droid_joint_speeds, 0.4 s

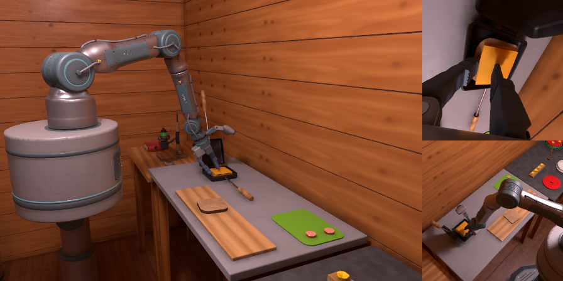R joints -36 71 91 55 -14 58, 591 342 47, 46 8 -89, 87 16 46, 29. Torso joints 454. Base. Camera 250 -1153 568, 20 95 -24, 98 -21 0

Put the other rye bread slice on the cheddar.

[0.04, -0.21, 0.31, -0.37, -0.11, 0.35, 0.68, 0.000, 0.000, 0.000, 0.000]
